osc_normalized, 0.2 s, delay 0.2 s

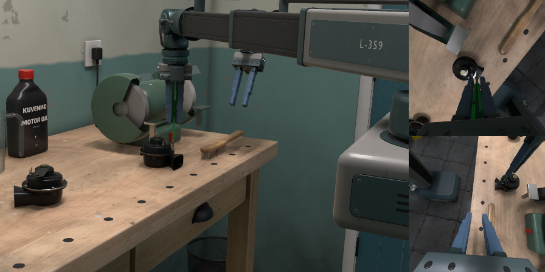R 606 -524 1039, -1 50 -87, 100 0 -1, 24. L 712 -356 1008, 0 0 -100, -80 -60 0, 14. Camera 13 922 1289, 42 -88 -22, -90 -44 4

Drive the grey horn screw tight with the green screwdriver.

[-0.006, 0.000, -0.031, 0.000, 0.000, 0.000, 0.39, -0.003, -0.002, -0.031, 0.001, 0.001, 0.003, 0.88]
